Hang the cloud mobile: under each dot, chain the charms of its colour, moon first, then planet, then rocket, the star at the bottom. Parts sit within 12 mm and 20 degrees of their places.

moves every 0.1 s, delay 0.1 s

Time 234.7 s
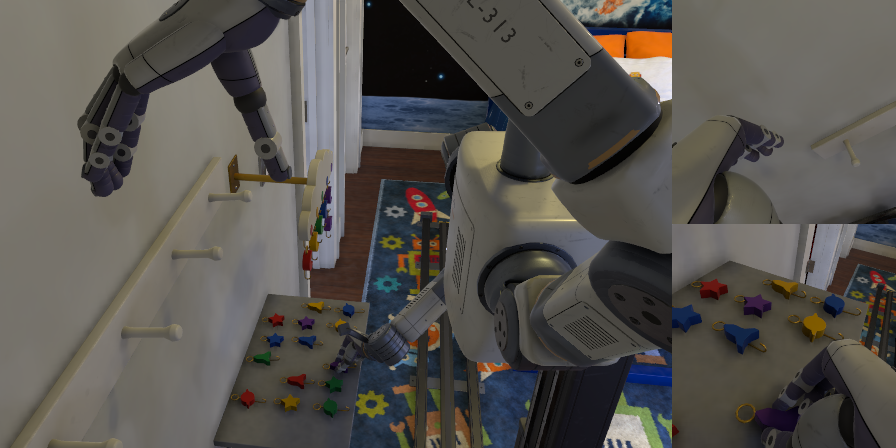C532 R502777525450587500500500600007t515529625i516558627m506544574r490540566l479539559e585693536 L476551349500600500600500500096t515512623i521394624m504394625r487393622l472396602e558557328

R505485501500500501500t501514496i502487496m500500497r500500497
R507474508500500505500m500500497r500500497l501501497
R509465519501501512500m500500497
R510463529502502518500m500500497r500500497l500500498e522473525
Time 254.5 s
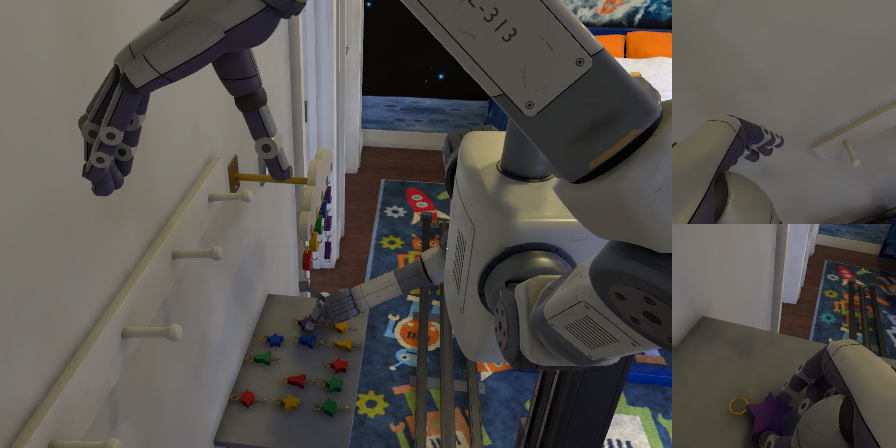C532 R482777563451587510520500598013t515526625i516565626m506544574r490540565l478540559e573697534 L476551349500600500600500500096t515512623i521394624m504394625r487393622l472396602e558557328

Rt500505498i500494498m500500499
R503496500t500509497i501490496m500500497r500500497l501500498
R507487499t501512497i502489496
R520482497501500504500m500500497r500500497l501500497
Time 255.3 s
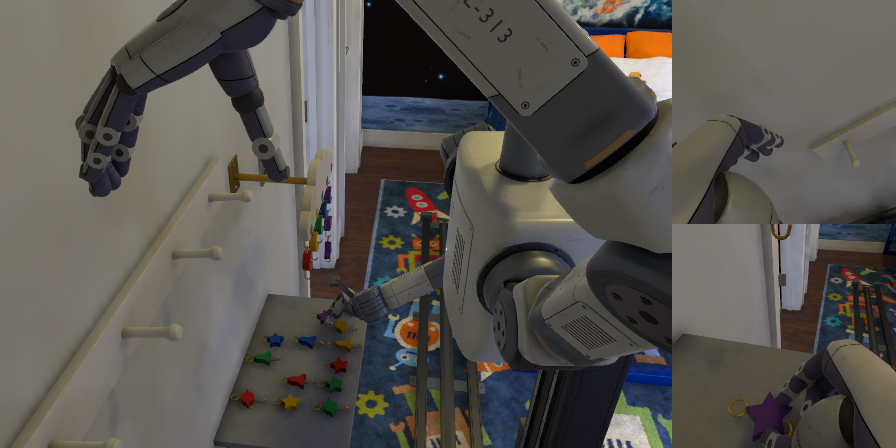C532 R498770561439578512520500598011t515528624i516562625m506544569r490540561l479540556e590692534 L476551349500600500600500500096t515512623i521394624m504394625r487393622l472396602e558557328

R534489503504499522500m500500497r500501497l500501498
R517483509504498522500
R508481512504498522500
R505479514504498522500m500500497r499501499l500501498
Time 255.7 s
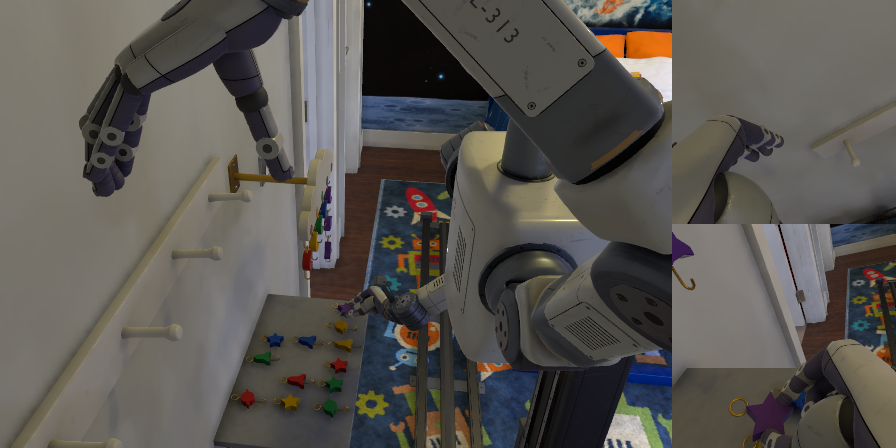C532 R509764563419557514518500598011t515528624i516562625m506544566r491540558l479541553e605686531 L476551348500600500600500500096t515512623i521394624m504394625r487393622l472396602e558557328

R505479514504499522500
R504479515504499522500e498496510
R503479515504499522500m500501499r500501499
R502478515504499522500
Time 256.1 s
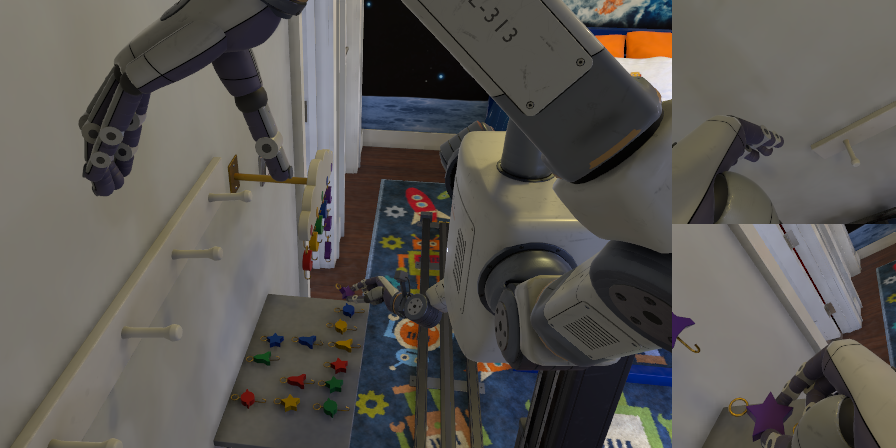C532 R510755568406531515516500599011t515528624i516563625m507544563r490541557l478542552e607684532 L477551349500600500600500500096t515512623i521394624m504394625r487393622l472396602e558557328

R502479514504499522500
R502481513503499520500r500502499l500500499
R502485511503499517500
R502490507502499511500
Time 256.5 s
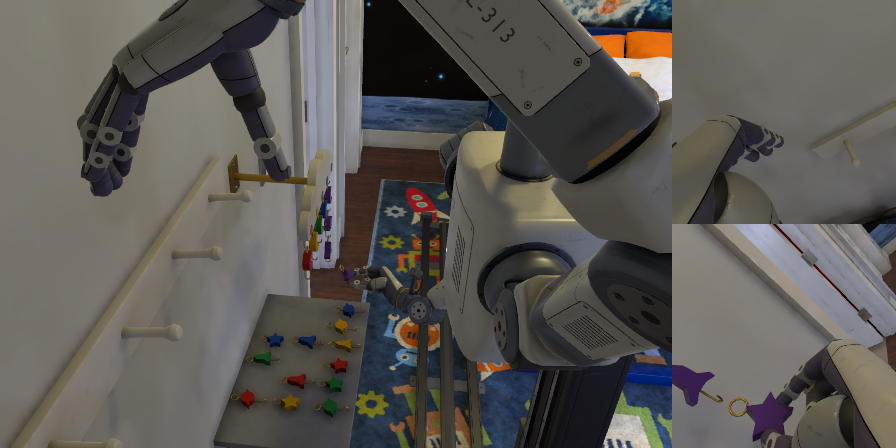C532 R511746573401504514514500599011t515528624i516563625m507545563r490543556l478542551e604684536 L476551349500600500600500500096t515512623i521394624m504394625r487393622l472396602e558557328

R501495503
hold
hold
hold
R490500504499499502500
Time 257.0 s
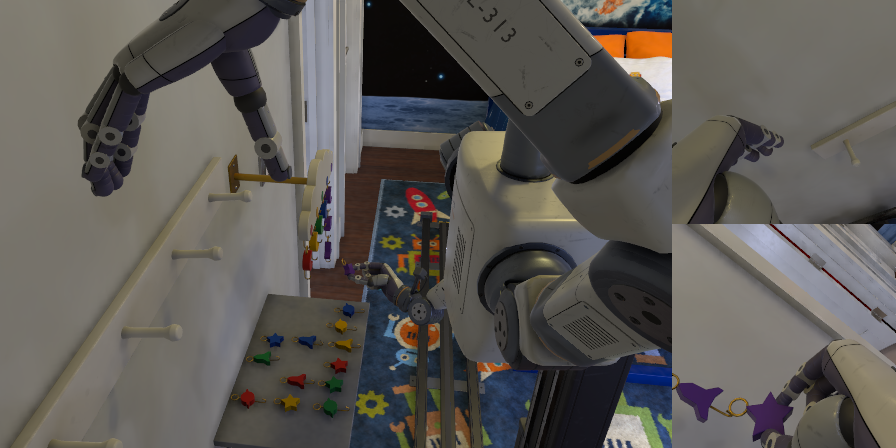C532 R511744575401497513513499599011t515528624i516563625m507545563r490543556l478542551e603684536 L476551349500600500600500500096t515512623i521394624m504394625r487393622l472396602e558557328

R481499507499498503500
R477499507
R482500504
R488501502
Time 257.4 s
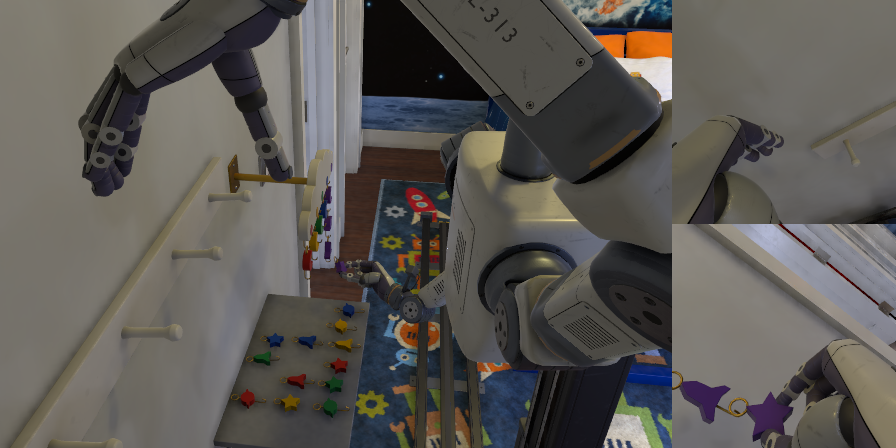C532 R505743576401494511511500599011t515528624i516563625m507545563r490543556l478542551e599686537 L476551349500600500600500500096t515512623i521394624m504394625r487393622l472396602e558557328

R492502501500500501500
R494506501501500506500
R493510501502500512500
R492512501502500516500
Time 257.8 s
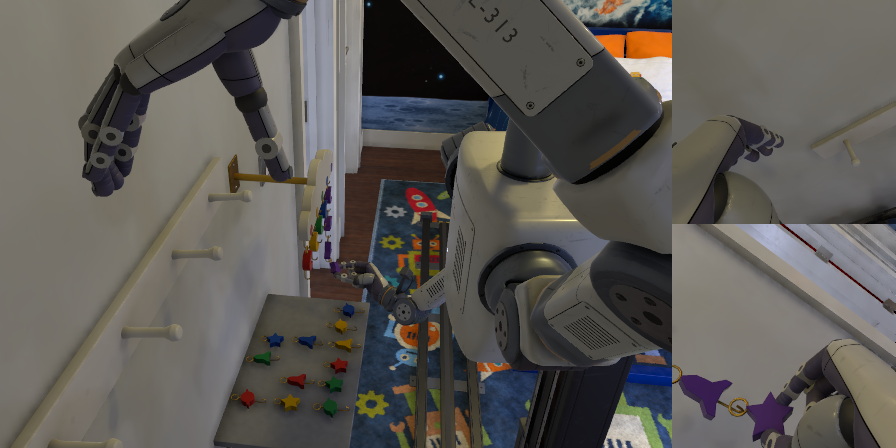C532 R501745577401489511511500599011t515528624i516563625m507545563r490543556l478542551e595688537 L477551349500600500600500500096t515512623i521394624m504394625r487393622l472396602e558557328

R491511501502500517500
R492509501502500517500
R493507501503500516500
R495504500502500511500
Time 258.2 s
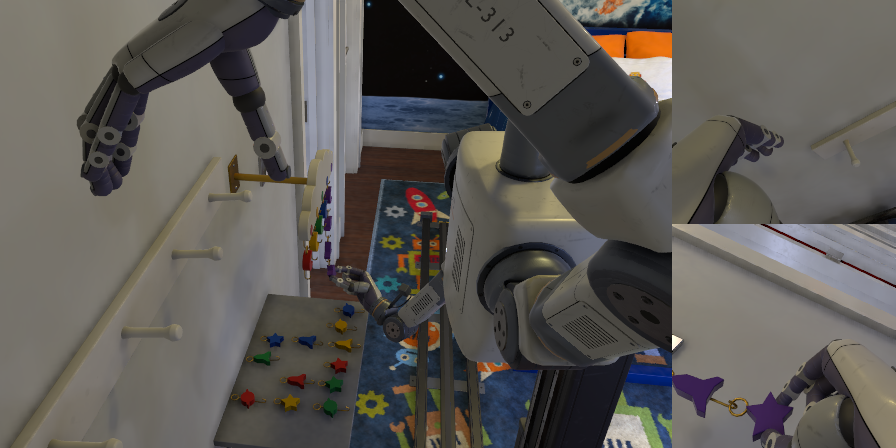C532 R499748577406467511511500599011t515528624i516563625m507545563r490543556l478542551e579696532 L476551349500600500600500500096t515512623i521394624m504394625r487393622l472396602e558557328

hold
hold
hold
hold
